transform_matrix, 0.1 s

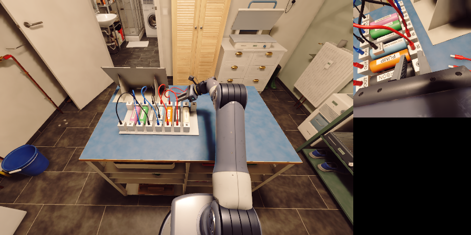R 708 150 124, 11 82 -57, 99 -11 3, 25. Base. Camera 21 155 692, 68 1 -74, 2 -100 0
matrix: 0.036 0.994 0.108 0.708 0.566 -0.109 0.817 0.150 0.824 0.032 -0.566 0.124; gripper: 0.025
base: 0.000 0.000 0.000

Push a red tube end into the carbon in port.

matrix: 0.036 0.994 0.105 0.707 0.567 -0.107 0.817 0.143 0.823 0.030 -0.567 0.130
